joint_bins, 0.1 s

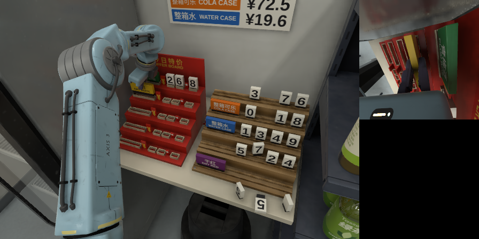R joints -31 53 -21 62 18 78 70, 672 298 180, 0 34 -94, 100 0 0, 11. Torso joints 576. Base. Camera 78 -176 678, 63 36 -69, 41 -91 -11

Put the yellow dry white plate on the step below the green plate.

128 129 128 128 129 127 128 25 128 128 128 128
